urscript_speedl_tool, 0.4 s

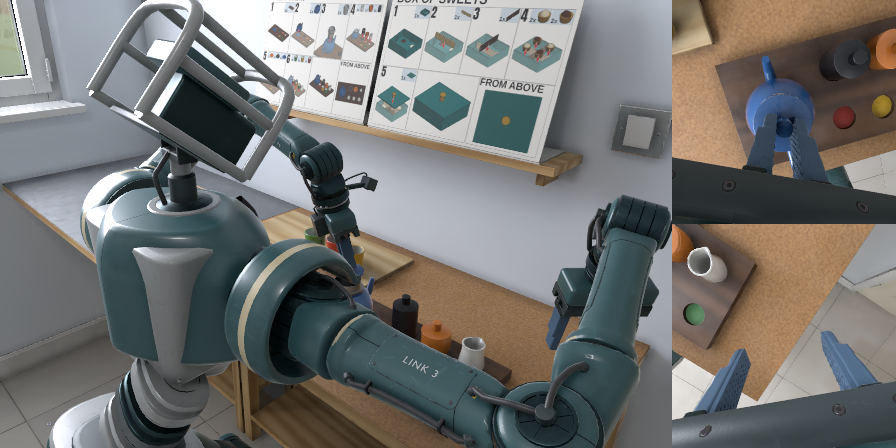R 355 445 621, 0 97 26, 100 -1 1, 72. L 29 473 911, 25 97 7, 29 0 -96, 16. Base. Camera 631, 0 40 92, 100 -1 0

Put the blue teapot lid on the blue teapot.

speedl(in_tool([0.000, 0.000, 0.000, 0.00, 0.00, 0.00]), a=5) # right
rq_move(87) # right
speedl(in_tool([-0.002, 0.002, 0.003, 0.00, 0.00, 0.00]), a=5) # left
rq_move(235) # left
set_base([0.000, 0.000, 0.000])
